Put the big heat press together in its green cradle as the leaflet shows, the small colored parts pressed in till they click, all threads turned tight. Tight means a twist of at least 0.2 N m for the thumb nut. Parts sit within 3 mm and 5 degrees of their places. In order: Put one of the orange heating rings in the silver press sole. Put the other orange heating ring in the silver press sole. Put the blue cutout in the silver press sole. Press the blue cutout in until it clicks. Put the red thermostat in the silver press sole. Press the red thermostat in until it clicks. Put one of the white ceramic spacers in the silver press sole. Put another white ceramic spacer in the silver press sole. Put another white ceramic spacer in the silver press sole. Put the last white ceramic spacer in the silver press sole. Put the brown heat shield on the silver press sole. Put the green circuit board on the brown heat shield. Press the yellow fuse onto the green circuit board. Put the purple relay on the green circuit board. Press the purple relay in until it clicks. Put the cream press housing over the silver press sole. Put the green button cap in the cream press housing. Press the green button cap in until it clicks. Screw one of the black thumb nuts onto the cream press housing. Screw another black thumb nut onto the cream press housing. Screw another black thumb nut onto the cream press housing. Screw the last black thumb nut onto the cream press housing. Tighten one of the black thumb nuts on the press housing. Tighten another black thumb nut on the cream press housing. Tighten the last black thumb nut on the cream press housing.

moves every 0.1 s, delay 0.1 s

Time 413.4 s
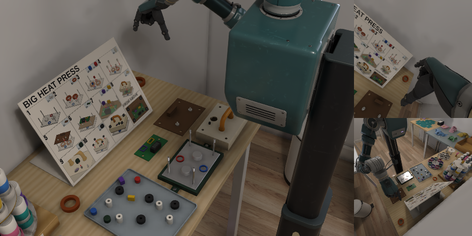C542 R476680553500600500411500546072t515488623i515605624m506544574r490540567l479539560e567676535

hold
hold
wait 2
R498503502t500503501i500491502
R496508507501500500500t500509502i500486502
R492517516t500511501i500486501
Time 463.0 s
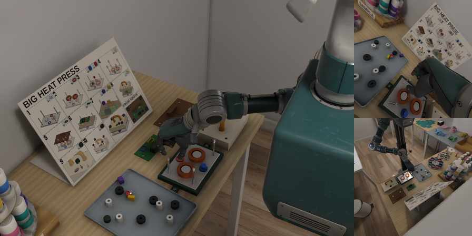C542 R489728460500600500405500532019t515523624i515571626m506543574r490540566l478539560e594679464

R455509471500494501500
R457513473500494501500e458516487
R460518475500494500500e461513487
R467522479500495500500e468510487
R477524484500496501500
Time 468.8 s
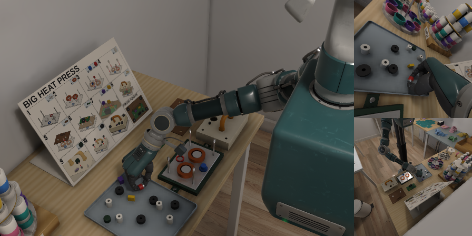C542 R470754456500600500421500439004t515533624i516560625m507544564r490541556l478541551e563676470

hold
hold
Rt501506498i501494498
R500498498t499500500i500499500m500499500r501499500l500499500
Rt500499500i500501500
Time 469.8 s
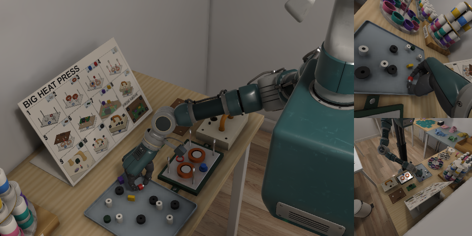C542 R470752456501600503417502445012t515528624i516565625m507544563r490541556l478541551e565675471

R500487497509515499500m500499509r500499505l501499506
R500487496510516499500l500499504
R500488496510517499500m499501504r500501504
R499489497510517499500m500500502r500500504l500500502
R499490497510518499500m500500502r500501503
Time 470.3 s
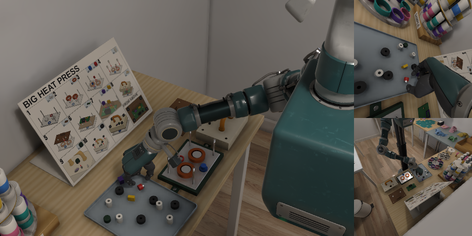C542 R470746455506598519405511471017t515525624i515570625m506543573r490540564l478539557e568677470

R499490497510518499500m500500502r500500502l501500502
R499492497510517499500
R499493498510517499500
R499495498510517498500l500500501
R499496497510517498500
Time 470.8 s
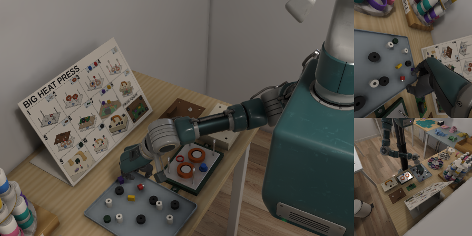C542 R470742455516593532401516503017t515524624i515570625m506543574r490540566l479539559e565684462

R499498497511517498500
R499499498511517499500e483509484
R499500498511517499500
R498500498510517499500
R498502497510517499500
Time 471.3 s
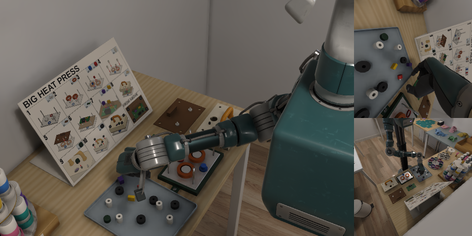C542 R470742455528587541407515532017t515524624i515570625m506543574r490540566l479539560e558688455

R498503498510517499500
R499505498510517498500
R499505499510517498500
R499507498510517499500
R498508498510517499500
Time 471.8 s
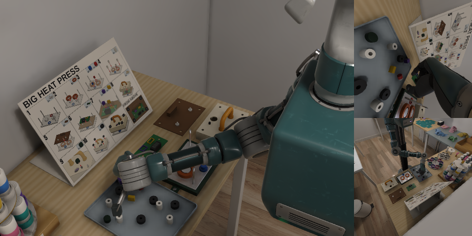C542 R470744455545578544423508564017t515524624i515570625m506543574r490540566l479539560e545691442

R498508499510516499500
R498508499509514499500
R500507499506510499500
R500504499504507499500
hold
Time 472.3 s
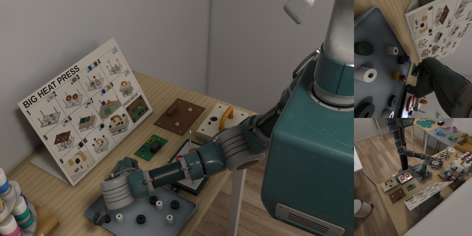C542 R469747455556571543438501579017t515524624i515570625m506543574r490540566l479539560e536690434

hold
hold
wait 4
R500506498
R500512498
R500516498
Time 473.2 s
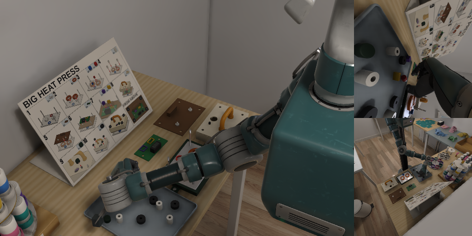C542 R469749454557570543440500580017t515524624i515570625m506543574r490540566l479539560e535689432

R500515498500499501500
R500509499
R500503499
hold
hold
hold
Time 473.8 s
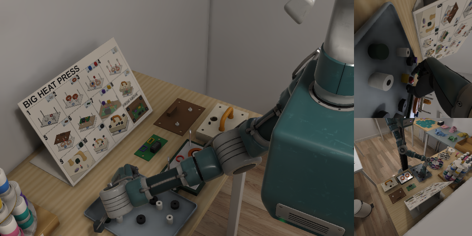C542 R469754454556571543439500579017t515524624i515570625m506543574r490540566l479539560e534689430

hold
R500499498t500501500i500497500
R500499497t500507500i500492500
Rt500511500i501488500
Ri500495500
Rt500502500i501495500
Ri501495498
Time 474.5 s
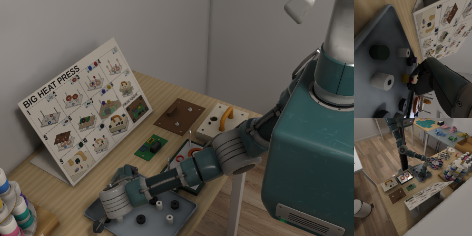C542 R469754454556571543439500579005t515532624i515562626m506543574r490540566l479539560e533689430

Rt501506498i502489497m500500497r500500498l500500498
Rt502513496i502486495r500500497l501500497
R501500499498499501500m500500497
R501499499496498502500t502515495i502487495m500500497r500500497l501501497
R502498499492496503500m500500497r500500497
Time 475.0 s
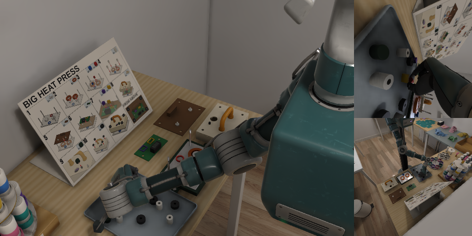C542 R469754454554573542438501578004t515532624i516559625m506543571r490540562l479539556e535690431

R502497500489494505500t502514496m500500497l500500498e520503519
R502496501486492507500m500500497r500500497l500500498
R502495501485491507500
R502495500484491507500i502487496m500500497r500501497l500501498
R502495500484491507500
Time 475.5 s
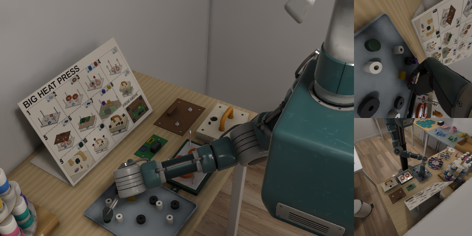C542 R469753454542585531429510569004t515532624i516559625m507544567r491540559l479540553e545692439

R502496501484491508500m500500497l500501498
R502496501484491508500i502486495m500501498r499501499
R502496502484491508500
R502496501484491507500
R502496501484491507500m500501499r500501499l500501500
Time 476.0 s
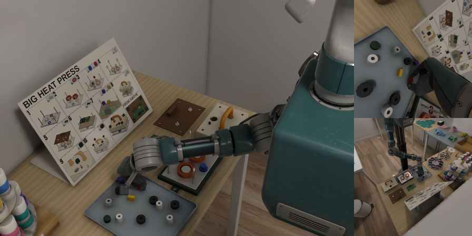C542 R469752454527596510417517553005t515532624i516559625m507544564r490542557l478541551e557692447

R502496501484491508500
R502496502484491508500
R502496502484491508500
R502497501484491507500
R502497501484491507500
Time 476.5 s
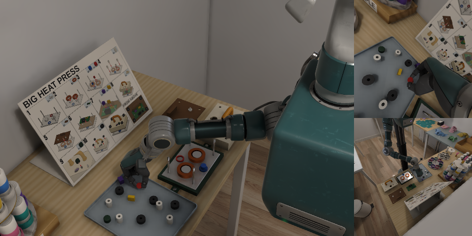C542 R469750454514598486407518533005t515532624i516559625m507545563r490543556l478542551e567689455

R501497501484491507500
R501498501484491508500
R501499501483491508500
R502499501483491507500
R501499501484491507500
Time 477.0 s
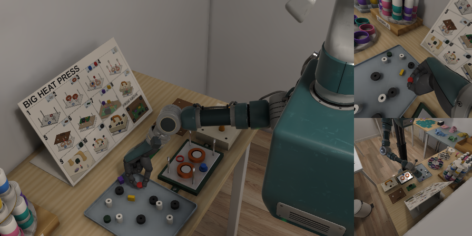C542 R470749455506590458401512512005t515532624i516559625m507545563r490543556l478542551e570685461

R500500500484491508500
R500500499485492508500
R500500499486493506500
R501501498490495504500
R500503498494497503500
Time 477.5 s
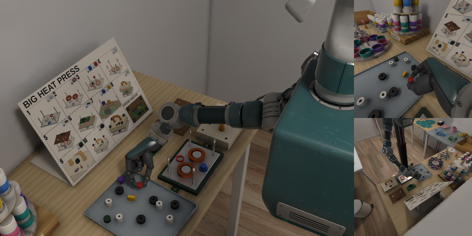C542 R469749454502578437400501498005t515532624i516559625m507545563r490543556l478542551e564686459

R501507497
R500510498
R501511499
R500509499
R500505499
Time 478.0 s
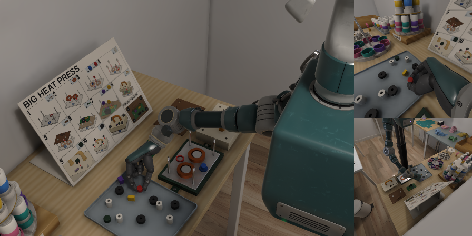C542 R470753454502576436400500497005t515532624i516559625m507545563r490543556l478542551e561686457

hold
hold
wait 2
R502501498t500507498i501493498
R502500498t499500500i500500501
Rt500499500i500501500
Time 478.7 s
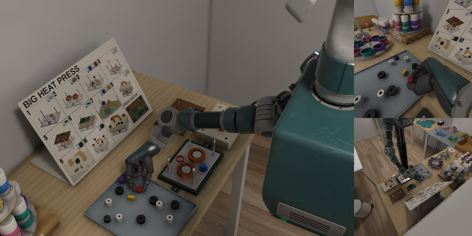C542 R469754454502576436400500497006t516531624i516560626m507545563r490543556l478542551e560686457

R501500499501499500500t500498500i500501500
R501499498504500500500t500498500i500502499
R501498497508501500500t500497500i500503500
R501498496513502500500t499494500i499507500m500498503r500500503l501498502
R501498496517503500500t499496500m500499504r500499504l500499503
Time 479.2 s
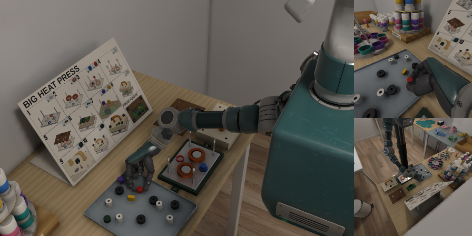C542 R470754454502581441400500497011t516528624i516563626m507545563r490543556l478542551e563687457

R501497496519503500500m500499507r500497504l501498505
R501497494519503500500i500502500r500498505l500499504
R501497494519503500500m500500503r500499505
R501498494520503500500m500500502r500500504l500500502
R500499495520503500500m499500502
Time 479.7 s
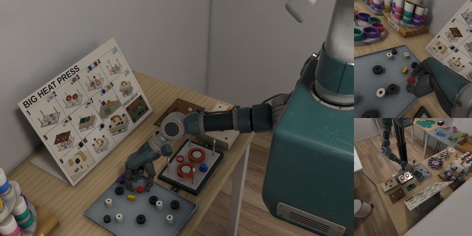C542 R470753453500597474400501503017t515524624i515569626m507544570r490540564l478540557e573686459

R500499495519503500500r500500502l500500502
R500499496517502499500m500500502
R500499497514502499500m500500502l501500501
R500499498508501500500m500500502
Rl501499501
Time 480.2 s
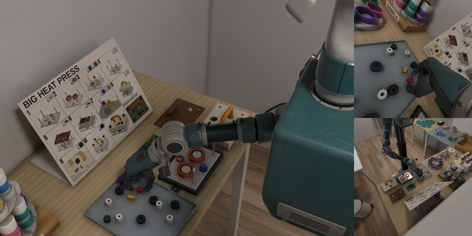C542 R470753453500600500400500507017t515524624i515569626m506543573r490540566l479540559e574690454

Rm500500501
hold
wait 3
R501500498t500505500i500493500
Rt500511500i501488500
Rt500504500i500495499r500500499l500500499
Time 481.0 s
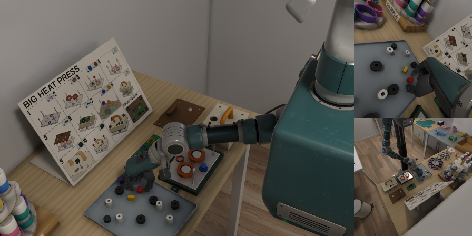C542 R470753453500600500400500506012t515527624i515566626m506543574r490540566l479539560e574690454

Rt500509498i501491497m500500498r500500498l500500498
Rt501512496i502488495m500500497r500500497l500500497
Rt501513496m500500497r500500497l501500497
Rm500500497r500500497
Rm500500497r500500497l501501497
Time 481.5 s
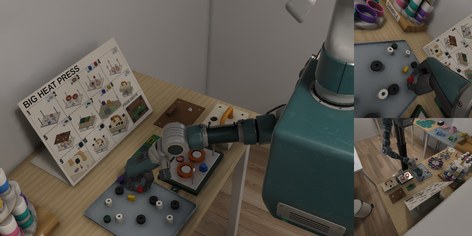C542 R470753453500600500400500506004t515533624i516560625m506544571r490540563l479539556e575690454

Rm500500497r500500497
R501498498m500500497r500500497l500500498
R501493498500501500500m500500497r500500497l500500498
R501485499500503500500
R502470501501506500500m500500497r500501498l500501498
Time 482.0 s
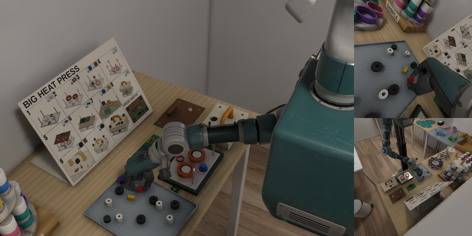C542 R470752452500600500400500507004t515533624i516560625m507544567r491539559l479540553e575690454

R505458503500508500500e507495508
R511450509500511500500
R518450516500513500500m500501498r499501499l500501499
R527458524500514500500
R534470531500514500500
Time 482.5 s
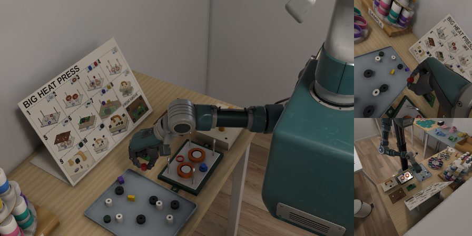C542 R477728459499600500404499528005t515533624i516560625m507545563r490541557l478541551e582686458

R539485537500514499500r500502499l500501500
R540497539500513499500
R538511538500512500500
R534523534500511500500
R526535525
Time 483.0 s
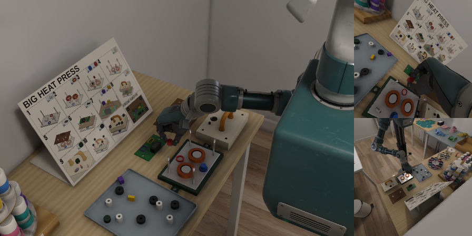C542 R494727477500600500412500547005t515533624i516560625m507545563r490543556l478542551e597681462

R516540515
R507534506
R502522501
R500510499
hold
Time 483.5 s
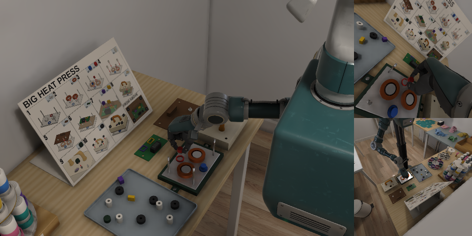C542 R500743483500600500413500550005t515533624i516560625m507545563r490543556l478542551e602681458

hold
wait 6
R500499499500501500500
hold
hold
R501504499
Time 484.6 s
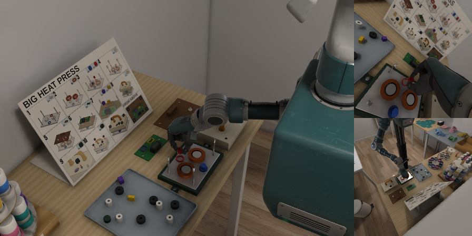C542 R500743483500600500414500551005t515533624i516560625m507545563r490543556l478542551e602682458

R501509498
R501514498
R500514498500500499500
R500510499
R500506499
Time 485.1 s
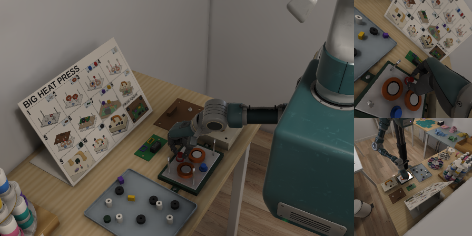C542 R500749483501600500414501551005t515533624i516560625m507545563r490543556l478542551e600683456

R501503499
Rt502512496i501489497
hold
hold
R500499499t501508498i501491498
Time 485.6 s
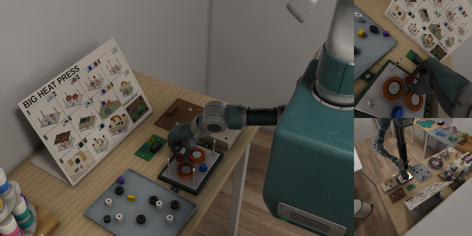C542 R500750483501600500414501551004t516534623i515561625m507545563r490543556l478542551e600684456

R500498499t500502499i500497499
Rt500499500i500500499
Rt500498500i500501499
R500495498t500498500i500502500
R500490499t500498500i500502500
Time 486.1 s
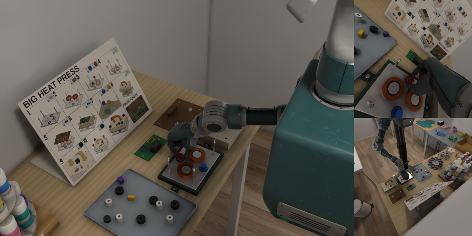C542 R500749483501600500414501551008t516531624i515563625m507545563r490543556l478542551e600683456

R495487502t500496500i500504500m500500502r500499501l500499501
R490488505t500496500i500504500r500497503l500500503
R488494506m500499506r500498506l500499504
R491501505t500498500m500500506r500499504l501498506
R495505502t500498501i500501500m500500506r500500503
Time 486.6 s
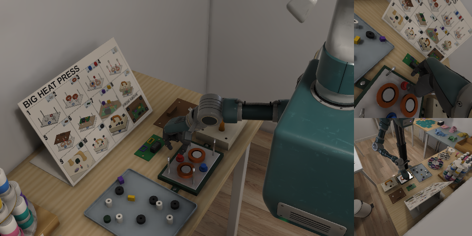C542 R496745485501600500414501550014t515527624i515568625m507544568r490540561l478541555e597683458

R498505500m500500502r500500502l500500502
R500506498m500500502r500500502l500500502
R501507498m500500502r500500502
R501510498r500500502
R501513499t500501500m499500502r500500502
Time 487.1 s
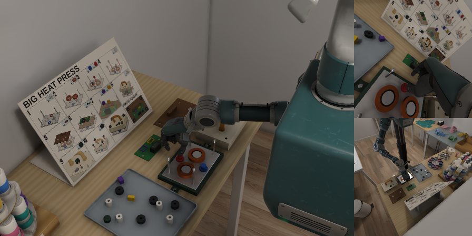C542 R495747486501600500414501551017t515524624i515569625m507544572r490540564l478540559e595684458

R501515499r500500502l501499501
R502517499m500500502
R502517499500500500500t500503500
hold
R502517499t501504500
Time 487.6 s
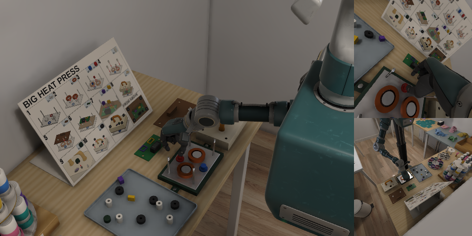C542 R495747486501600499414501550018t514523624i515569625m506544574r490540566l479539560e594684458

hold
Rt501504500i500498500
R502514498t501505500i500496500
R502509498t501504500
R502502498i500496500
R502495499t501504500i500496500
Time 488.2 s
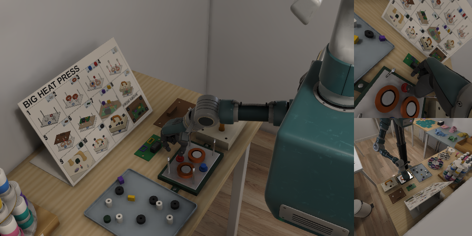C542 R495747486502600498414502550015t515525624i516565625m507544574r490540566l479539560e595684458

R501491498i500496500
R500489498t500503500i500495500
Rt500503500i500495500
R501497499t500503500i501495500
R501499499t500503500i501495500
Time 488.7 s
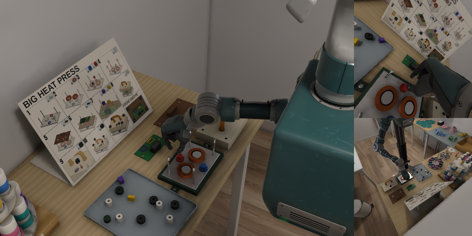C542 R495744486501600499414501550007t515529624i516559625m506544574r490540566l479539560e596683459

Rt500504500i501495500
Ri500495500
Ri500497500
R500497499500498500500t499496500i498511499
R500492499499496500500t500490500i499517499
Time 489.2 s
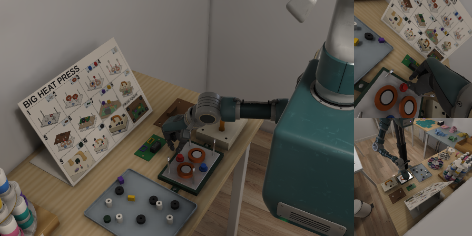C542 R496744486501600499414501551000t515534624i516553626m506544574r490540566l479539560e596683459

R500482499499493499500
R501472499498489498500t500494500
R500467497497485498500
R499467493496483498500
R497474484496482497500
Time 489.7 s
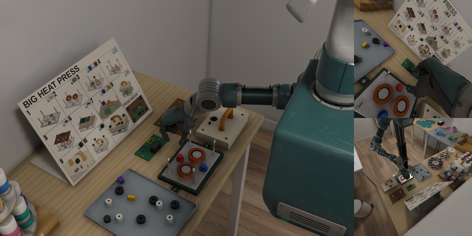C542 R496733485503600496406504534018t515524624i515569625m506544574r490540566l479539560e598673469

R495482477496481497500
R493494469496481497500
R491503463496481498500
R490509458496482498500
R490511457496482497500
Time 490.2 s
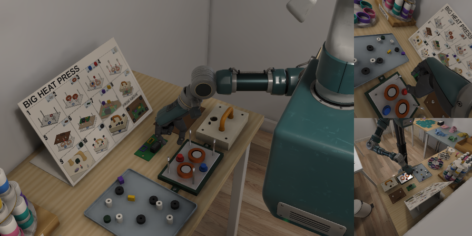C542 R492728471510599491400510501018t515524624i515569625m506544574r490540566l479539560e592671473

R490511457496482497500
R489511457496481498500
R489512456496481498500
R490514455496481497500
R491516460497483498500
